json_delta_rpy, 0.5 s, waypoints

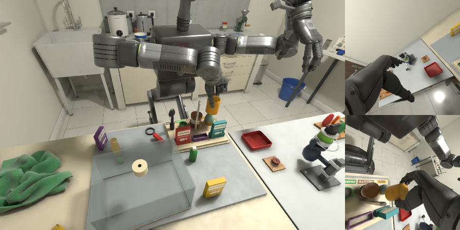R 409 14 170, 15 19 -97, -77 63 1, 47, tips 15 16 124, 24 77 125, 6 77 125, -10 42 56, -22 42 51. L 465 275 326, 0 0 -100, -100 0 0, 96, tips 15 12 123, 21 -106 124, 4 -106 125, -13 -107 122, -28 -104 102. Base. Camera 886 -328 550, -73 25 -64, 31 95 2

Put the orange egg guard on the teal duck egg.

{"right": {"position": {"x": -20.5, "y": 11.7, "z": -38.7}, "rotation": {"roll": 0.1, "pitch": 0.2, "yaw": 6.4}, "grip": 0.33, "thumb": {"thumb_x": 1.4, "thumb_y": 26.5, "thumb_z": -5.9}, "index": {"index_x": -1.3, "index_y": -13.5, "index_z": -2.3}, "middle": {"middle_x": -0.2, "middle_y": -13.7, "middle_z": -3.4}, "ring": {"ring_x": -0.2, "ring_y": 0.2, "ring_z": -0.1}, "little": {"little_x": 0.8, "little_y": -0.8, "little_z": 0.4}}, "left": {"position": {"x": 0.3, "y": -0.3, "z": -0.1}}}
